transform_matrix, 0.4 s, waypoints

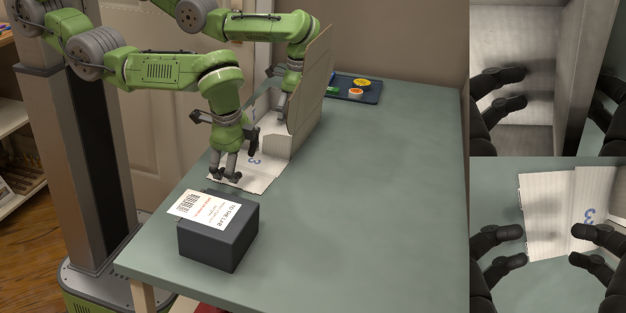R 483 -193 49, 3 31 -95, 8 95 31, 48, tips 19 -32 131, 18 32 130, -18 32 130, -18 -32 131. L 517 147 0, 1 -2 -100, 10 100 -2, 47, tips 18 32 131, 18 -31 130, -18 -31 130, -18 32 131. Base. Camera 775 -932 597, -31 77 -55, 93 38 0
right matrix: -0.996 0.084 0.028 0.483 0.089 0.947 0.310 -0.193 -0.001 0.311 -0.950 0.049; gripper: 0.048; thumb: 0.019 -0.032 0.131; index: 0.018 0.032 0.130; middle: -0.018 0.032 0.130; ring: -0.018 -0.032 0.131
left matrix: -0.995 0.098 0.008 0.517 0.098 0.995 -0.016 0.147 -0.010 -0.015 -1.000 0.000; gripper: 0.047; thumb: 0.018 0.032 0.131; index: 0.018 -0.031 0.130; middle: -0.018 -0.031 0.130; ring: -0.018 0.032 0.131
base: 0.000 0.000 0.000

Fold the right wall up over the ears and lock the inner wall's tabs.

right matrix: -0.996 0.089 0.027 0.482 0.093 0.946 0.310 -0.194 0.002 0.311 -0.950 0.019; index: 0.018 0.032 0.131; ring: -0.018 -0.032 0.130
left matrix: -0.996 0.092 0.002 0.514 0.092 0.996 0.005 0.148 -0.002 0.005 -1.000 -0.014; gripper: 0.055; index: 0.018 -0.038 0.136; middle: -0.018 -0.038 0.135
